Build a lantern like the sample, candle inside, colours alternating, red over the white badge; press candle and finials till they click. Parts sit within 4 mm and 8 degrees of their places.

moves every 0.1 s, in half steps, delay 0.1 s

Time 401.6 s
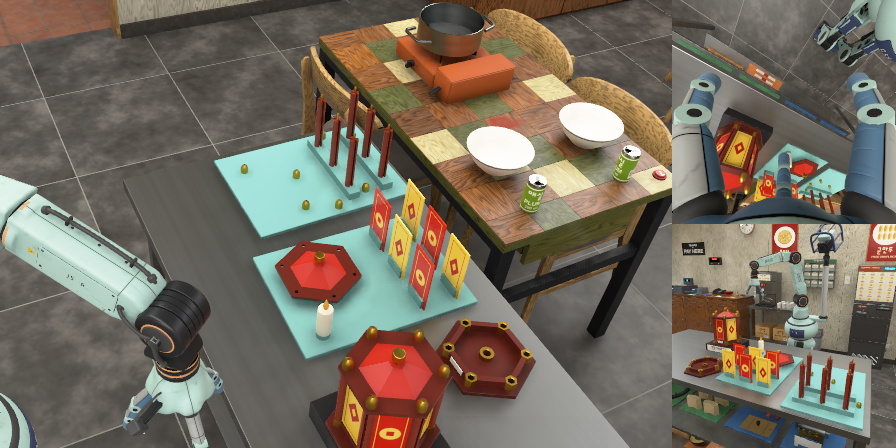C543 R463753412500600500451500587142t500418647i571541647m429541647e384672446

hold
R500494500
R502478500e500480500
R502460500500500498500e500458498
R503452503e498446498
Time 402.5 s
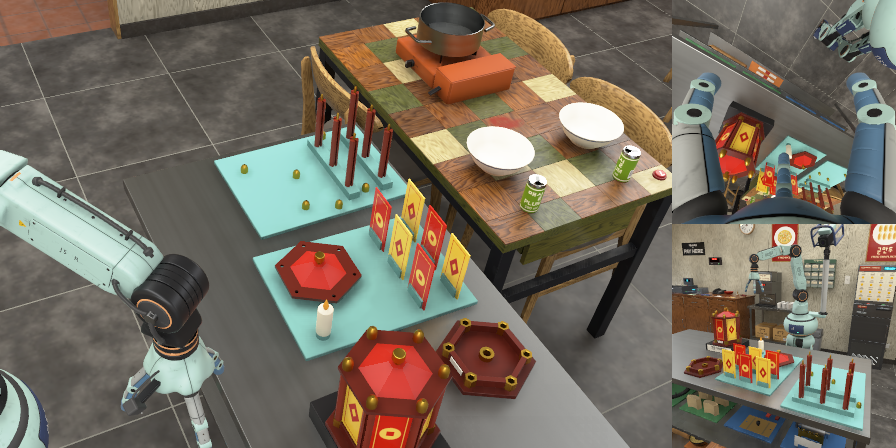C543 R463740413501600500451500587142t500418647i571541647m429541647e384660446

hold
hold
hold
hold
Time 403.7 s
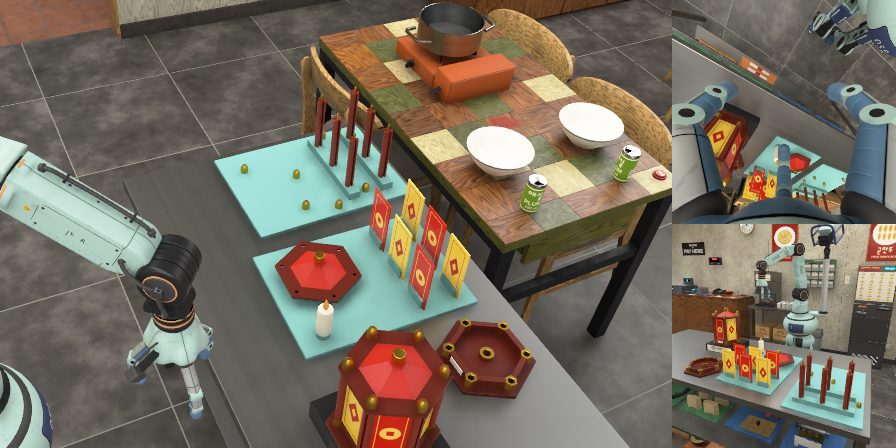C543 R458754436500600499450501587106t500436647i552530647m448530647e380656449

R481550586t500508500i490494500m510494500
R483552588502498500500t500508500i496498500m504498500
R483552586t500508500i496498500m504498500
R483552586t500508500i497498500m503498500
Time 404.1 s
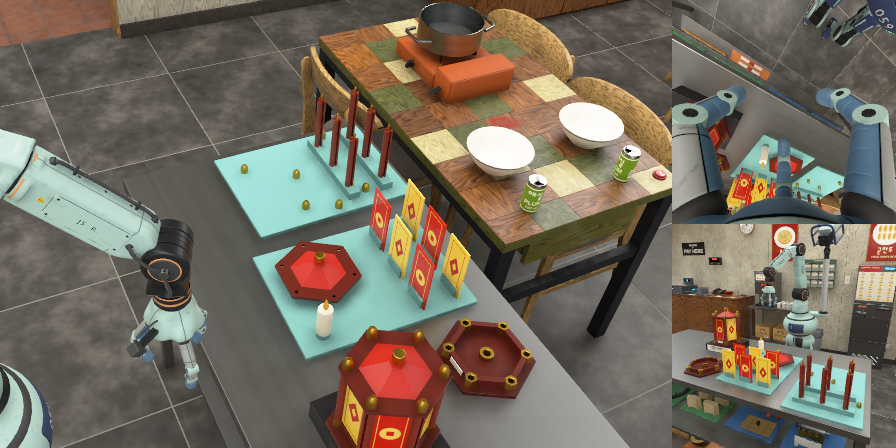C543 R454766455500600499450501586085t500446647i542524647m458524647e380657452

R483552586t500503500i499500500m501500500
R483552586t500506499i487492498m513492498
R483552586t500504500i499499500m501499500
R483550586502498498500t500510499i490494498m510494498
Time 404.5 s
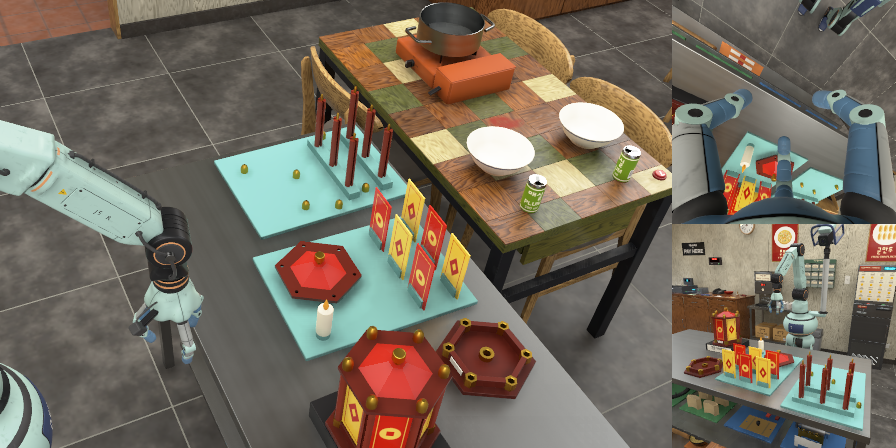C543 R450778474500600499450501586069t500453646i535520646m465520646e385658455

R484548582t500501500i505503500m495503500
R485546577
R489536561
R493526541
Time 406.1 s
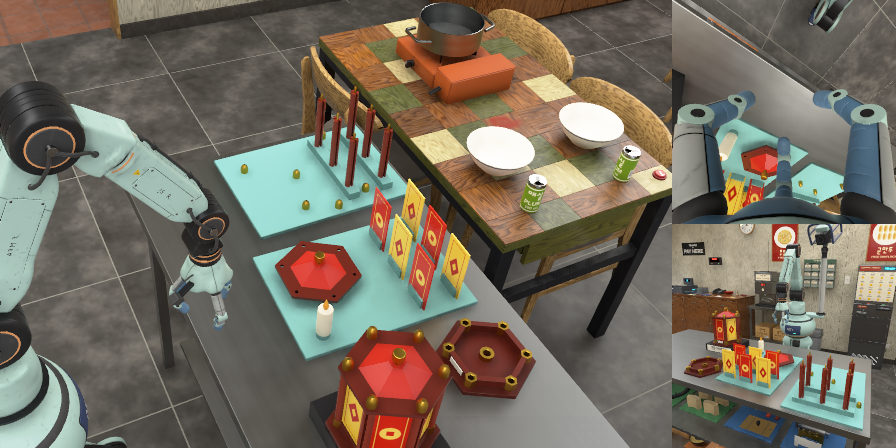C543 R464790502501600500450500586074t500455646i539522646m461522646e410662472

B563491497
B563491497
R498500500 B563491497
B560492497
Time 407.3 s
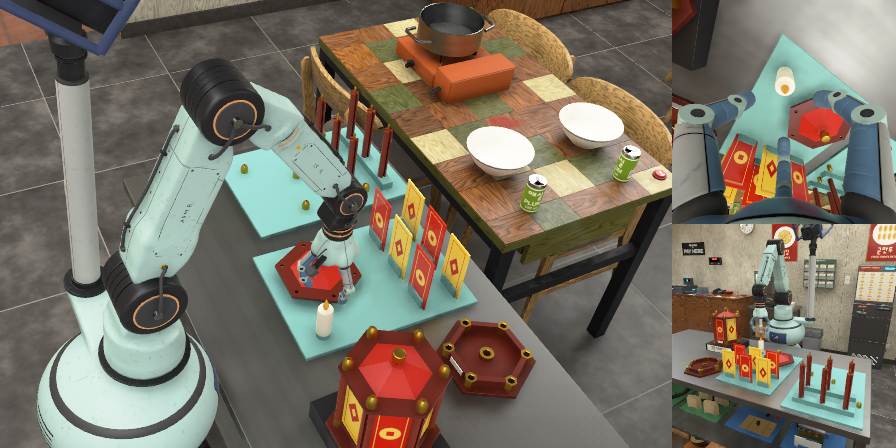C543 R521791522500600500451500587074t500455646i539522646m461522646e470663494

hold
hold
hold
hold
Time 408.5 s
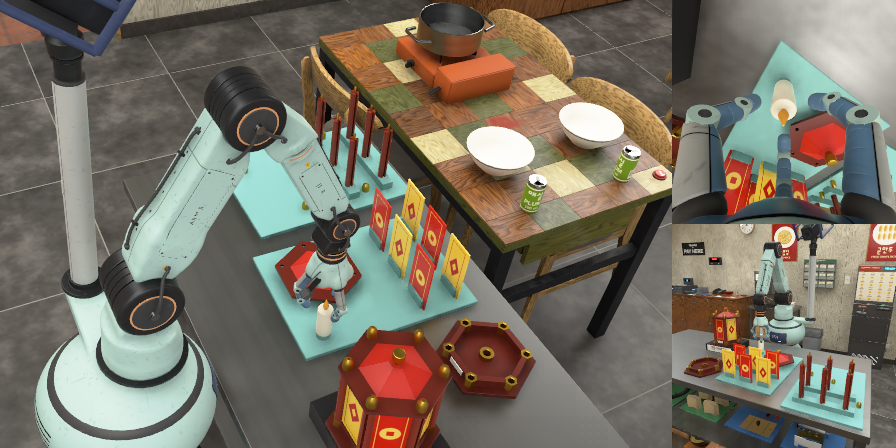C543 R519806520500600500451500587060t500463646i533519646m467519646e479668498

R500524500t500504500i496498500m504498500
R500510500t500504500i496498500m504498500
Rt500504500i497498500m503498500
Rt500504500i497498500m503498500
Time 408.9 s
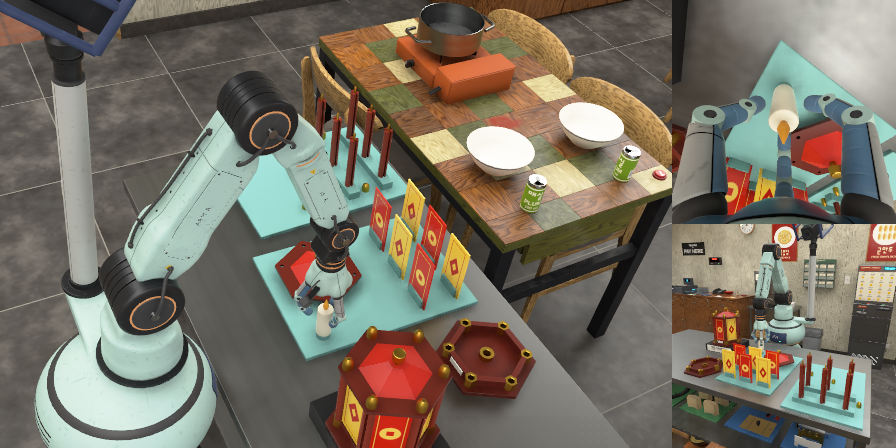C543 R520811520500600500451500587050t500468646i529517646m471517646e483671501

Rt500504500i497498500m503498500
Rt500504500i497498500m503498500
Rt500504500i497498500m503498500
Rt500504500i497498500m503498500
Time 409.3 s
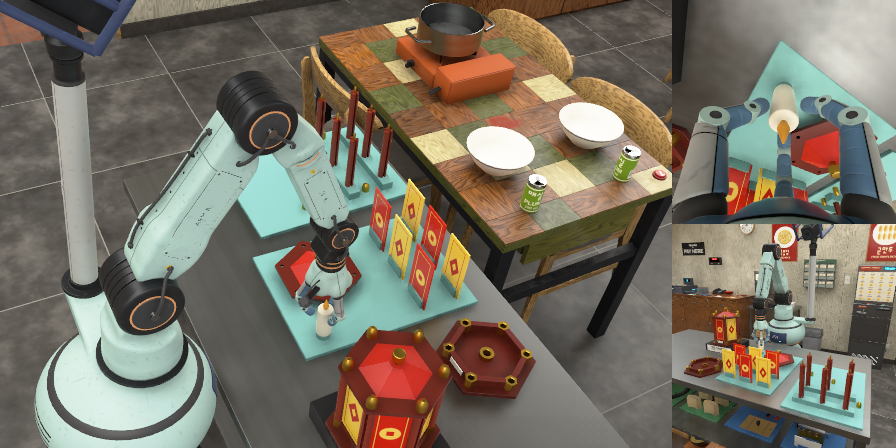C543 R520811520500600500451500587040t500474646i525515646m475515646e483671501

Rt500504500i497498500m503498500
Rt500504500i501500500m499501500
Rt500504500
Rt500504500
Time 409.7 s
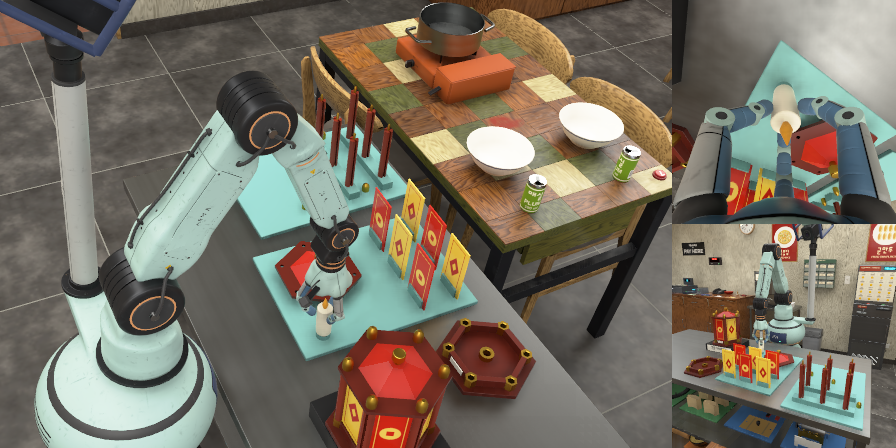C543 R520811520500600500451500587035t500478646i524513646m476514646e483671501

Rt500504500
Rt500504500
Rt500504500
Rt500504500m499500500
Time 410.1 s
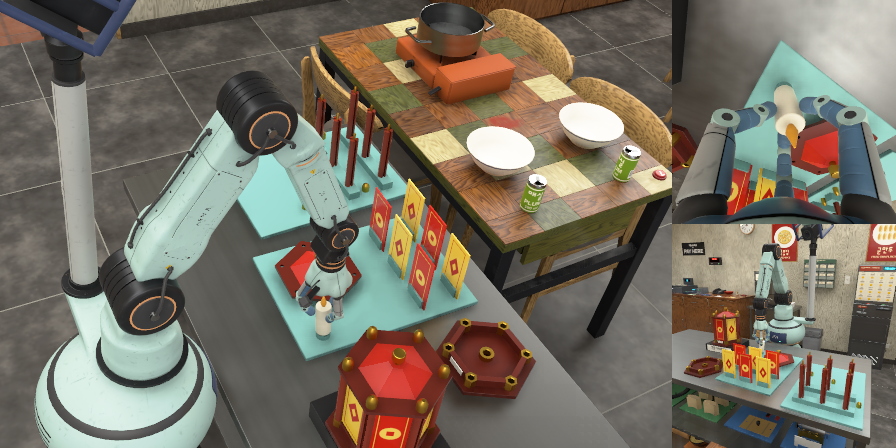C543 R520811520500600500451500587034t500483646i525514646m475515646e483671501

Rt500504500
R500498500t500504500
R500484500t500504500i500501500
R500464500t500505500
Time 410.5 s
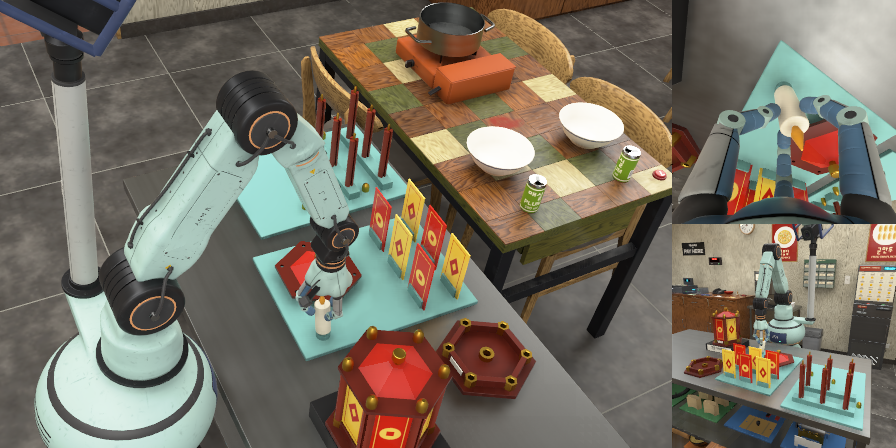C543 R519810520500600500451500587032t500487647i525514646m474515646e483671500

R504440499t500505500
R510426500t500505500i501500500
R532434502t500505500
R554456504t500507496i491494497m510495497
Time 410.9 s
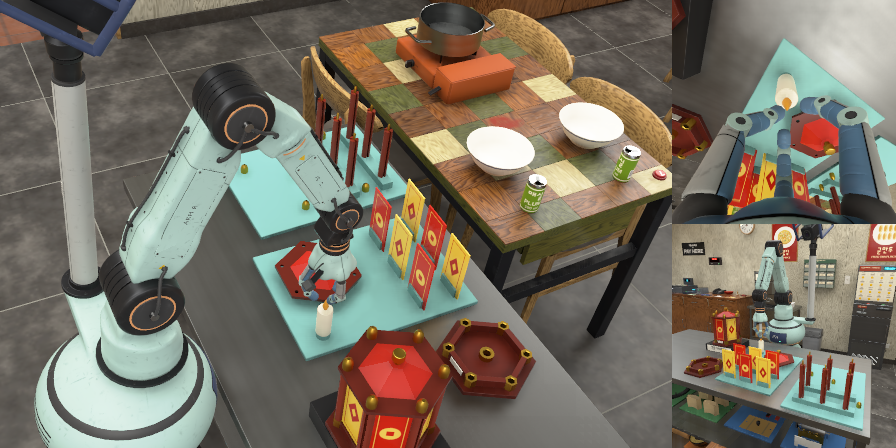C543 R522797520501600500451500587028t500493647i525515646m474515646e475665496

R578480505t500513491i480488491m520488491
R598496500t500500501i497499501m503498501
R603506495i501501503m498501503
R602508491i503502505m496502505
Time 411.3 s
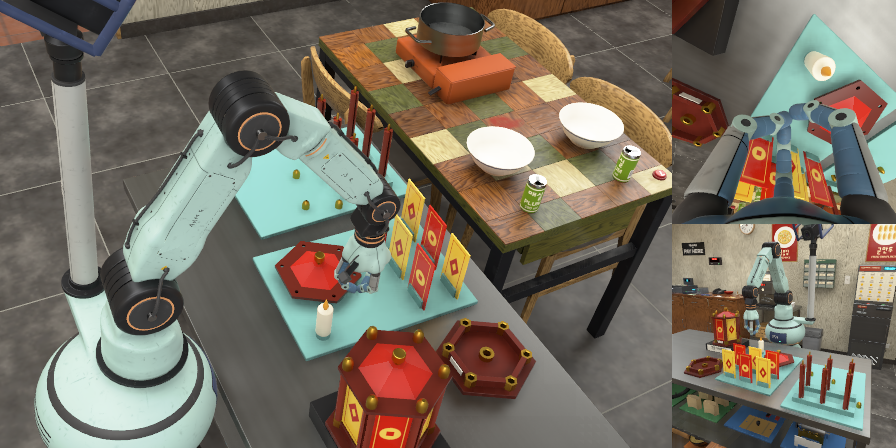C543 R540793520500600500451500587008t500500644i515509644m484509644e480668496

R604508489m501499502
R604510487i496498500m504498500
R601510483i495497500m505497500
R599508480i495497500m505497500
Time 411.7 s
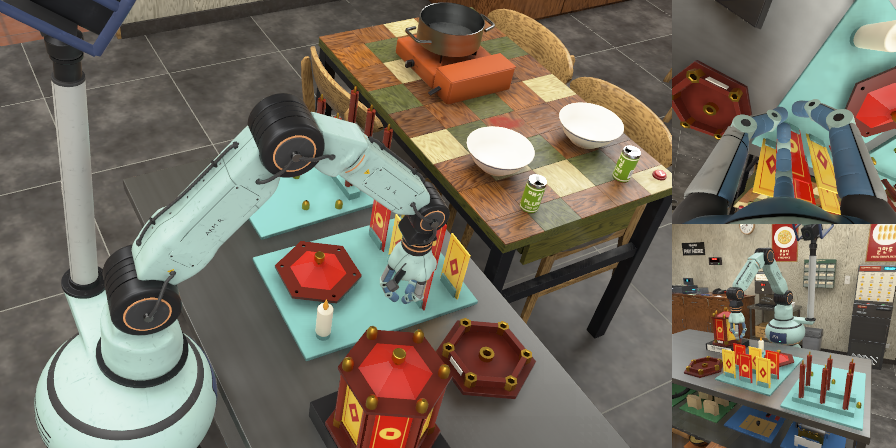C543 R562795518499600500451500587011t500496647i516509647m484509647e495678497

R599508480i495497500m505498500
R601510481i495497500m505497500
R601510481i495497500m505497500
R599510482i495497500m505497500
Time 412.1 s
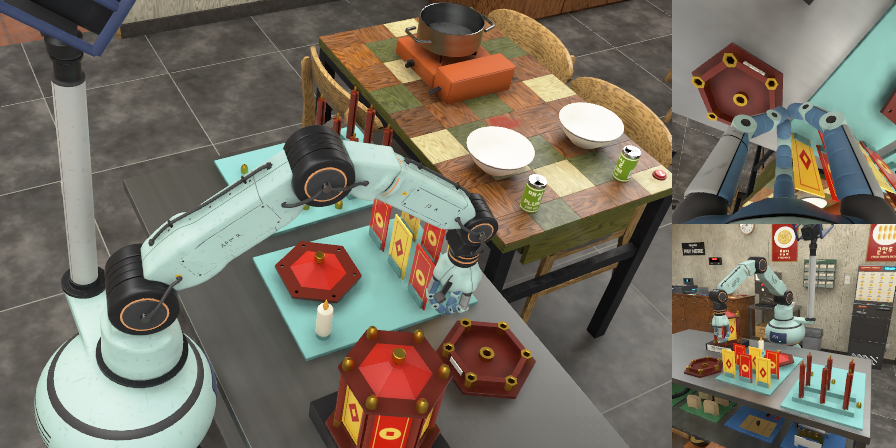C543 R585797513499600500451500587003t500496647i510506647m489506647e508692495

R597512484i494496499m506497499
R590516487m506497499
R565522490t500505497i493496496m506497496
R540524495t500505497m506497496
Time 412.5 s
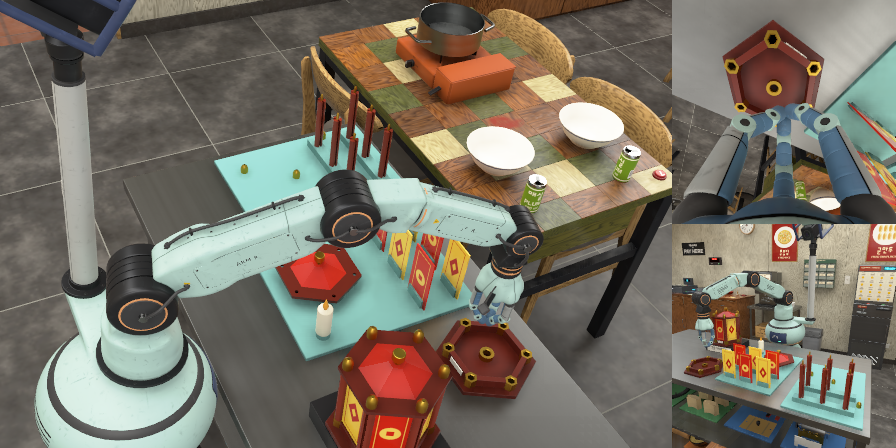C543 R606801510499600500452500587000t500495647i508504648m492504648e523717494

R518516499
hold
hold
Rt500504498
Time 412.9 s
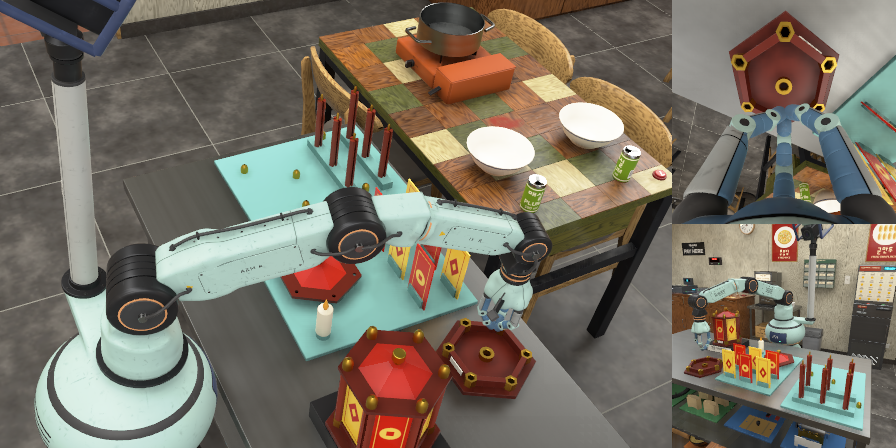C543 R608803510500600500452500587000t500495647i508505647m492505647e525722494

R498500502t500503498i495497497m505497497
R482496507t500495500i502501499m498501499
R463494513t500480500i515509500m485509500
R435488518t500475500i523514500m477513500
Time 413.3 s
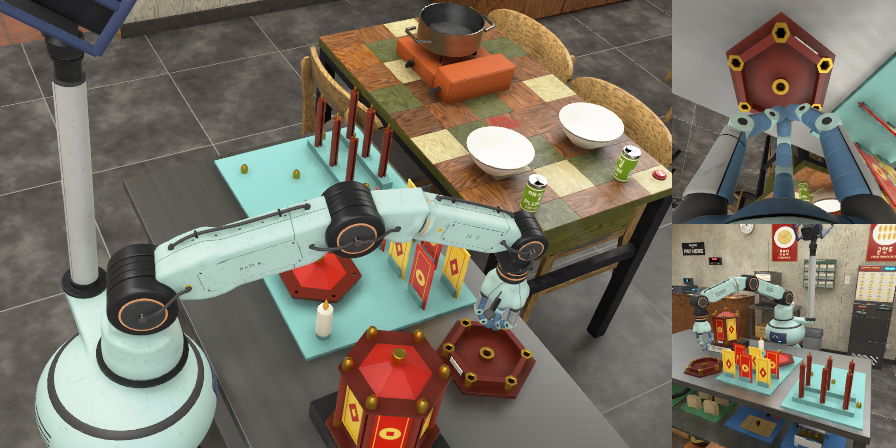C543 R606802511500600500451500587002t500492647i509505647m491505646e524719494

R410486521t500475500i521513500m479512501
R400484522m487507500
R392484520i505502500m495503500
R391484514i502500500
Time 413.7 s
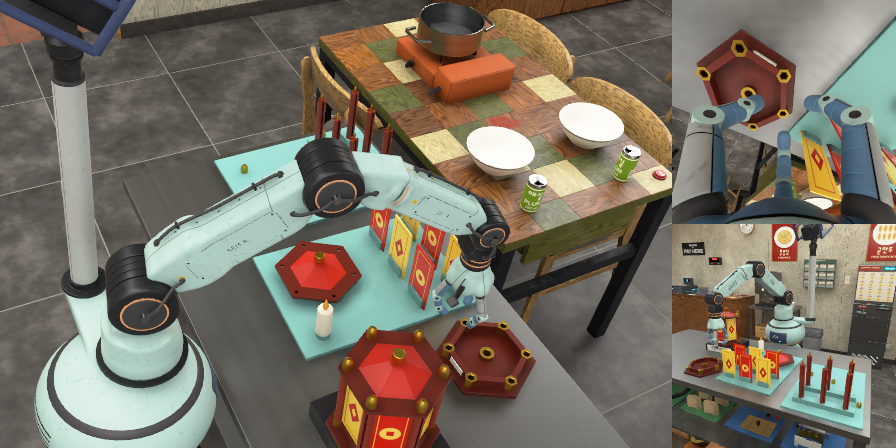C543 R586799515501600500451501587054t500465647i530518647m470518647e513698496

R394484512
R395484508
R393484506
R393484504
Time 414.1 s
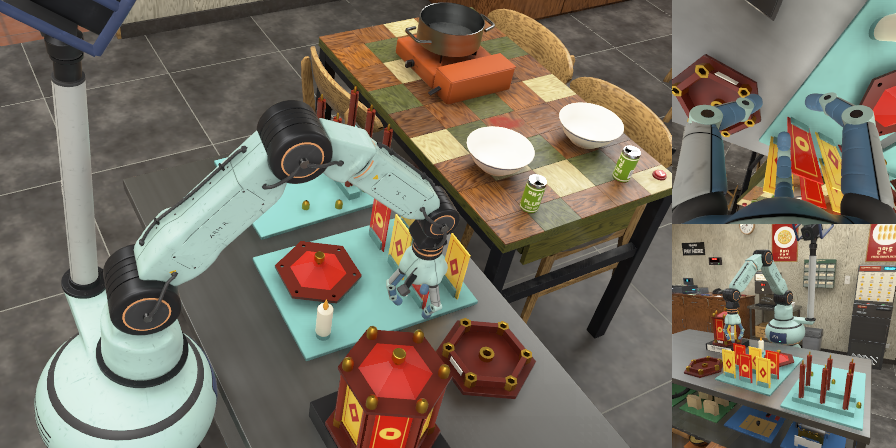C543 R560795518501600500452501587056t500464647i531518647m469518647e494678496

R393484506
R393488506
R395492504
R395502506
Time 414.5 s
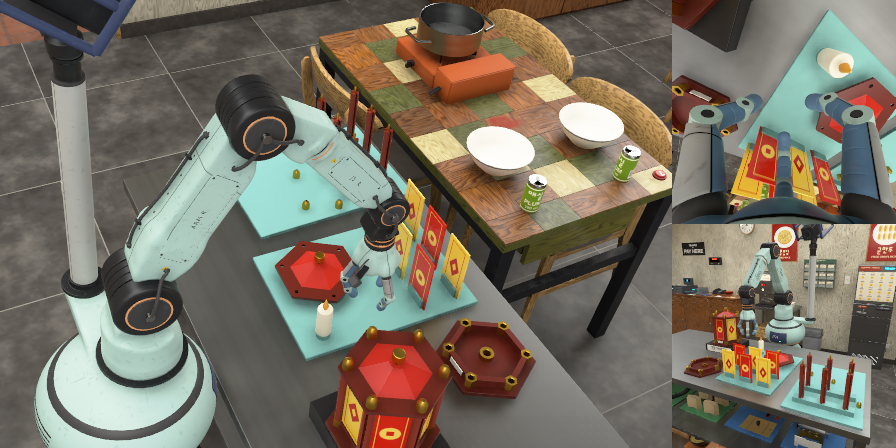C543 R539793519501600500451501587056t500464647i531518647m469518647e483669495

R403512506
R430520505
R458524504
R481518503
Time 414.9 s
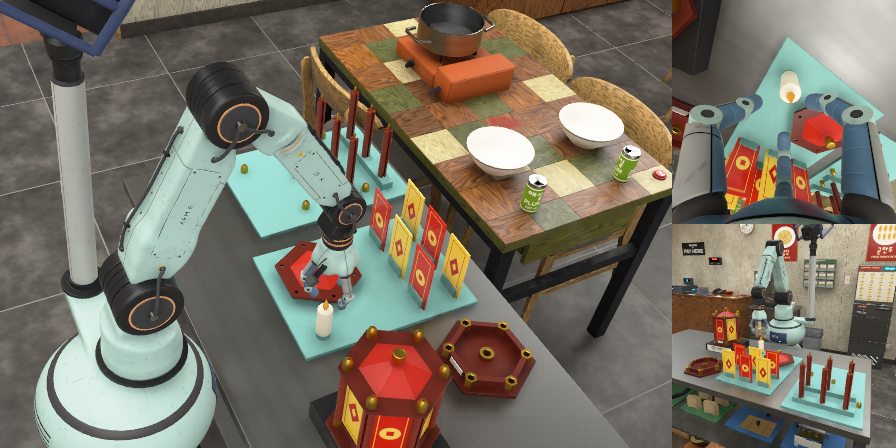C543 R521795520501600500451501587056t500464647i531518647m469518647e473664494

hold
hold
R500500500
R500504500t500506500i495497500m505497500
R500518502
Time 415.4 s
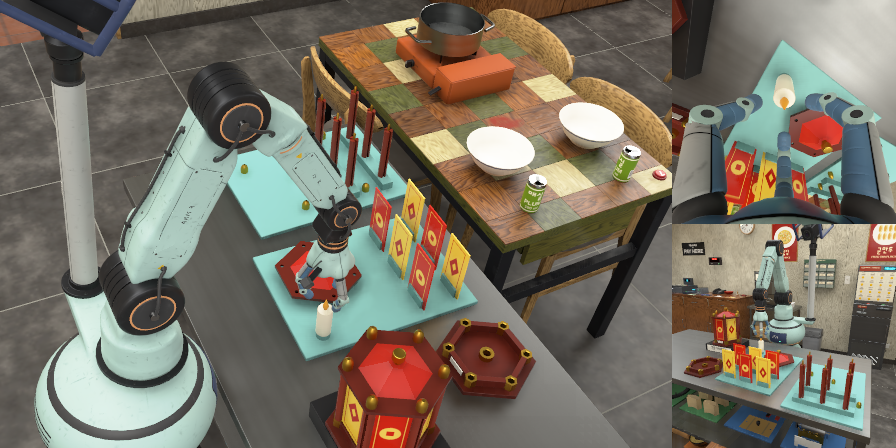C543 R520797520500600500451500587056t500464647i531518647m469518647e473664495

R500534502t500506500i495497500m505497500
R500548500t500506500i494497500m505497500
R500554500t500506500i495497500m505497500
R500546500t500506500i495497500m505497500
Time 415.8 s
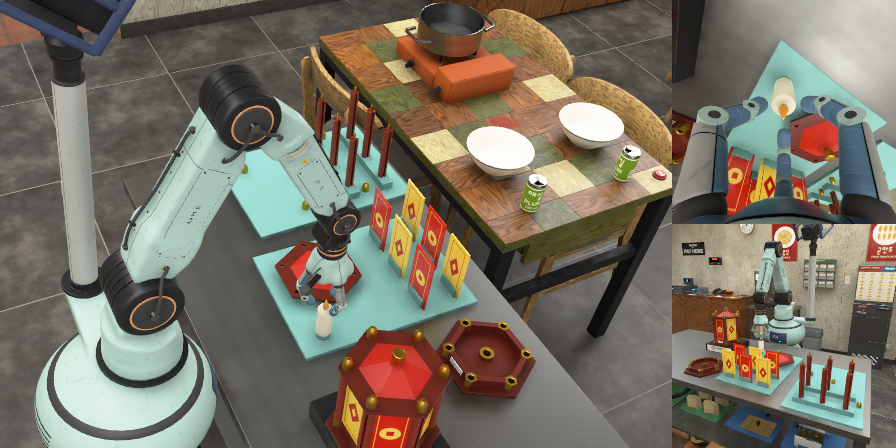C543 R520804520500600500451500587042t500471647i526514647m475515647e478667498

R500532500t500506500i494497500m505497500
Rt500506500i494497500m505497500
R500504500t500500499i498499500m505497500
Rt500505498i493496497m507496497
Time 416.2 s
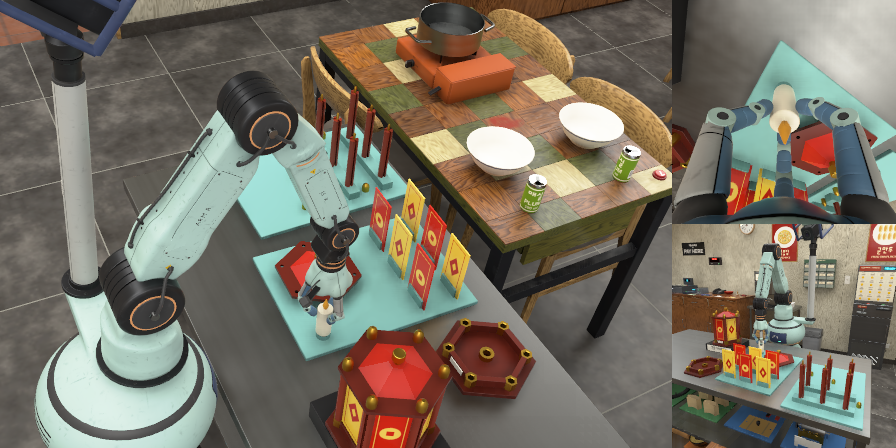C543 R520811520500600500451500587030t500477647i521512648m480512647e483671501

Rt500514493i482490490m517490490
Rt500522490i474485484m525486484
Rt500517492i479488488m520489489
Rt500516493i480489489m518490490
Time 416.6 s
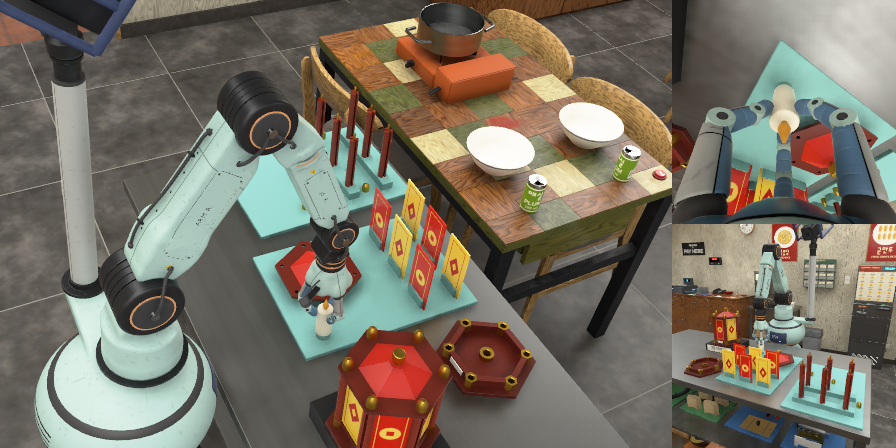C543 R520811520500600500451500587027t500478646i519511647m481511646e483671501

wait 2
R500496500
R500492500
R500486500
R500482500
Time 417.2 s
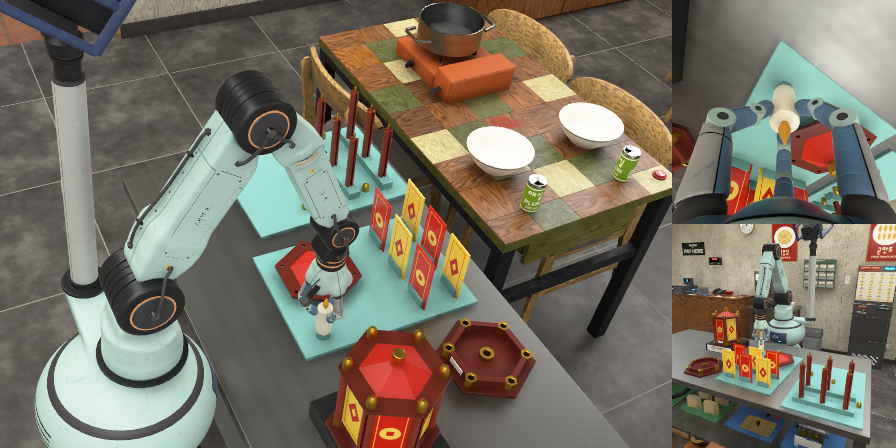C543 R520810520500600500451500587027t500478646i519511647m481511646e483671500

R500480500
R498480500
R500486500t500516493i479487488m520489489
Rt500519491i477486486m522488487
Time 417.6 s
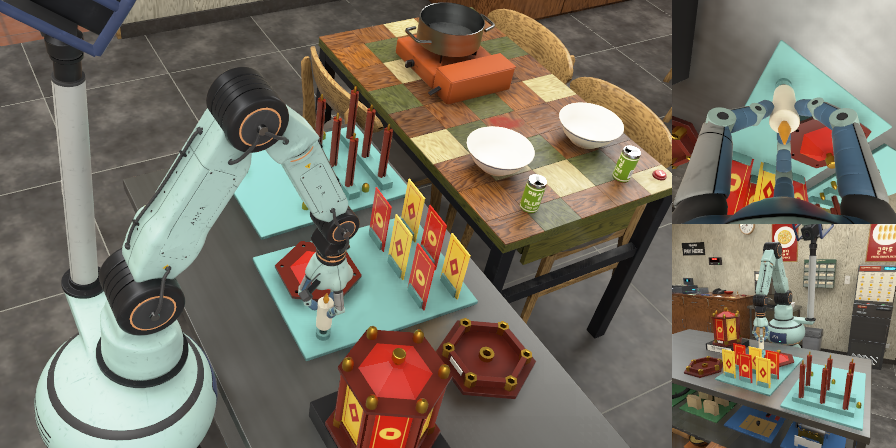C543 R519806520500600500451500587027t500478646i519511647m481511646e480669499

R500500500t500521490i475484484m525486485
Ri473484483m526486484
R502498500
R514486501
R532474502
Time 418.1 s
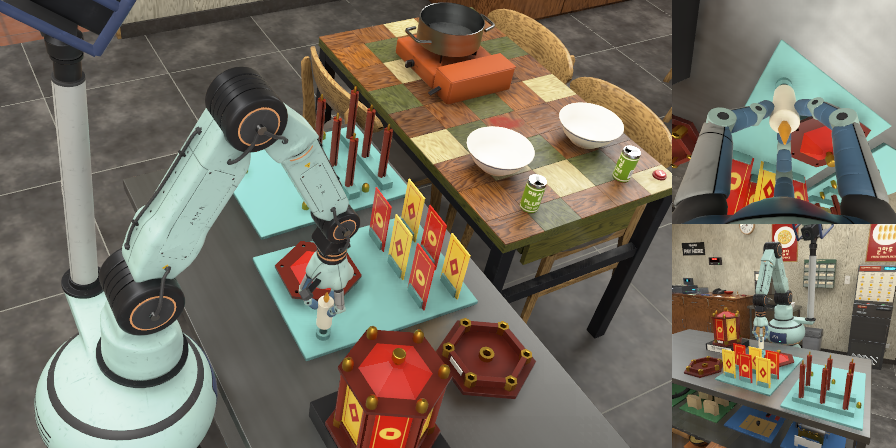C543 R520805520500600500451500587027t500479646i519511647m482511646e479668498

R562468504
R587472504
R600484499
R607492494
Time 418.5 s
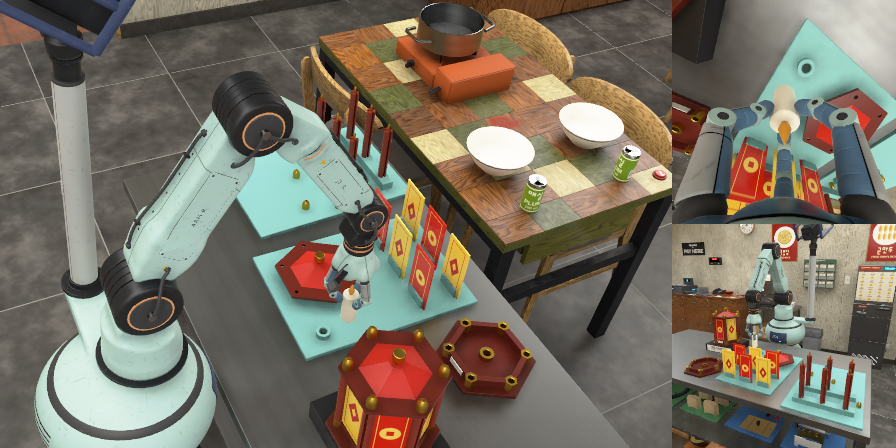C543 R535799521500600500451500587027t500479646i520511647m482511646e482669497

R612498489
R609500486
R609502484
R609502482
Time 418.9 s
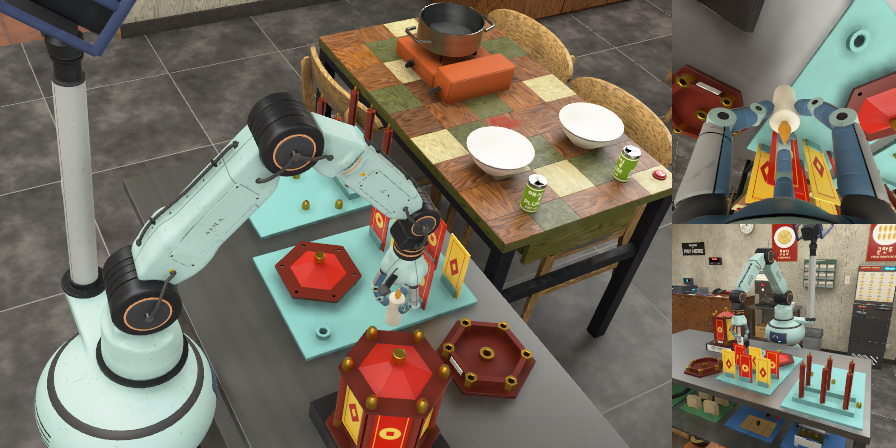C543 R559798518500600500451500587027t500479646i520511647m482511646e494678497

R606500480
R608500478
R610502480
R608504480
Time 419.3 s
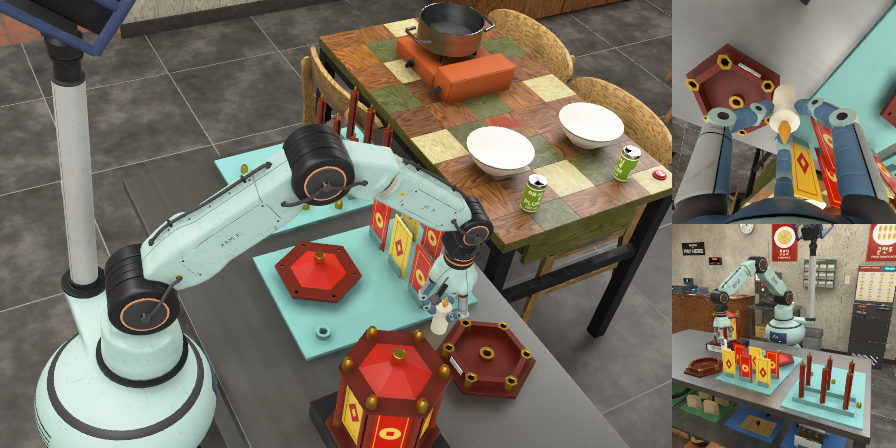C543 R586799513499600500451500587027t500479646i520511647m482511646e511696495

R605512482498500498500
R596520486
R569526491
R542530494
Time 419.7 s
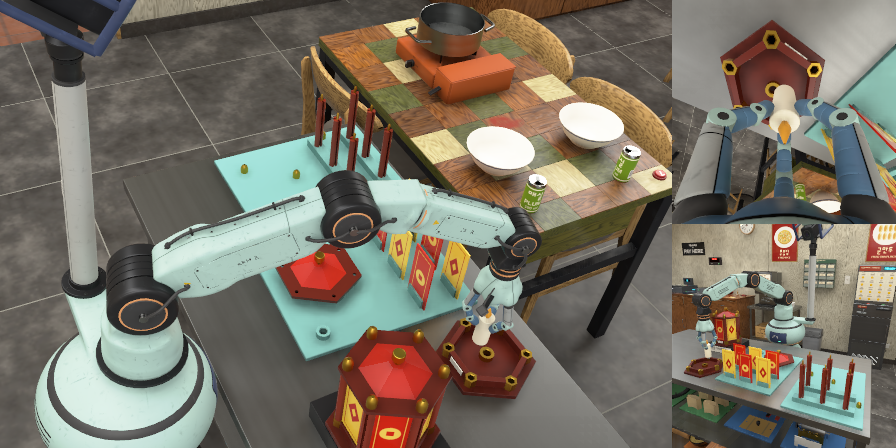C543 R605802510499600499451500587027t500479646i520511647m482511646e521713494

R519518497
hold
hold
R500500502500500498500m525485484
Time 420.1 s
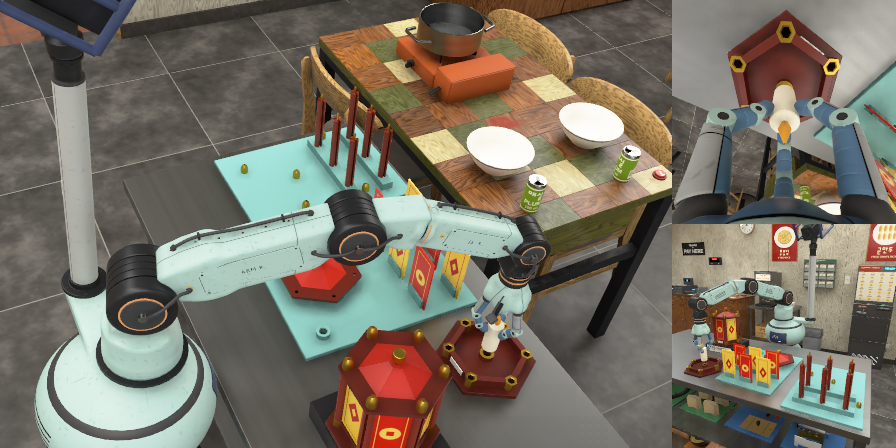C543 R608805510500600499451501587027t500479646i520511647m482511646e525723494

hold
R500498500
hold
hold
R500506500t500524487i470481479m528483480
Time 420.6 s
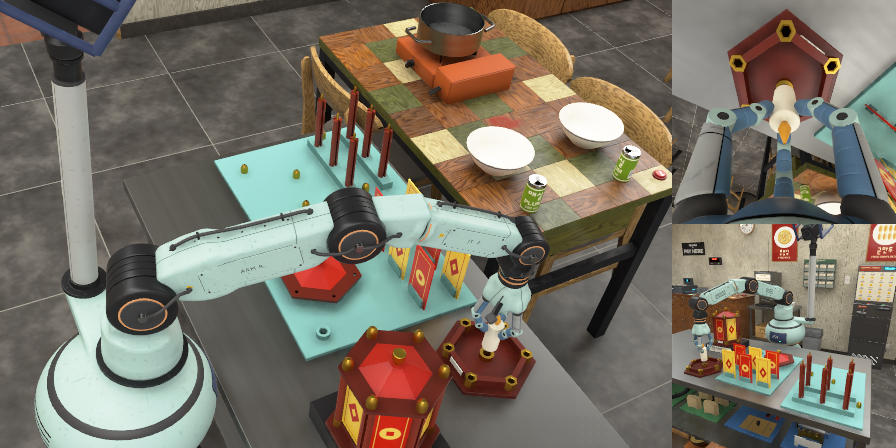C543 R608805510501600499451501587027t500479646i519511647m482511646e525722494

R500512500t500525487i469481478m529483480
R500516500
R500514500
R502514500
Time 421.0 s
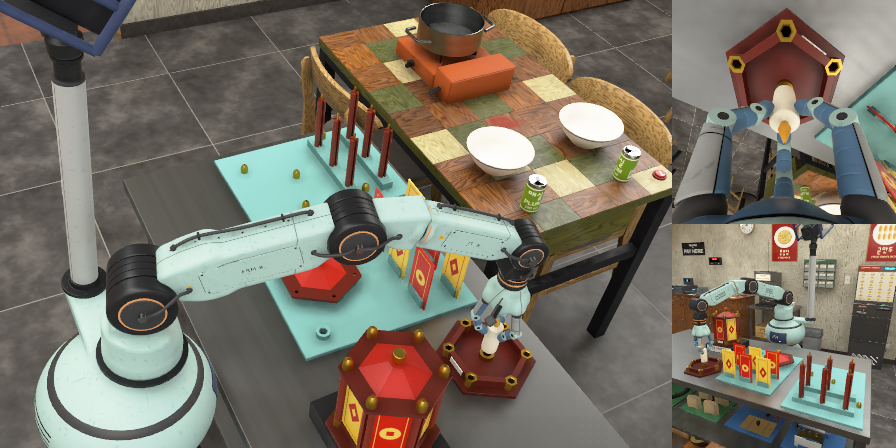C543 R608808510501600499451501587027t500479646i520511647m482511646e525723494

R502516500500500502500
R502518500
R502520500500500502500
R500520500
